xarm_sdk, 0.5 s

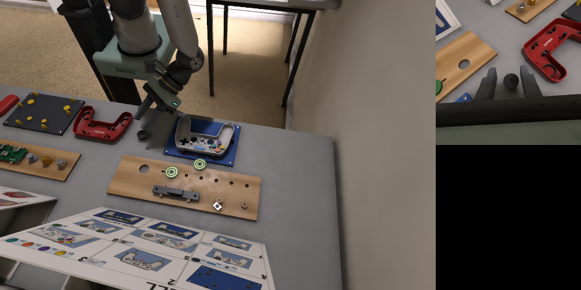R 183 -348 70, -53 -62 -57, -76 65 0, 36. Base. Camera 489 -742 615, -11 54 -83, 98 20 0
arm.set_servo_cartesian([183.4, -348.4, 70.1, -179.9, -55.1, -130.8])
arm.set_gripper_position(279)
base.move(0.0, 0.0, 0.0)

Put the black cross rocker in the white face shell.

arm.set_servo_cartesian([176.6, -353.6, 59.1, -180.0, -55.1, -130.6])
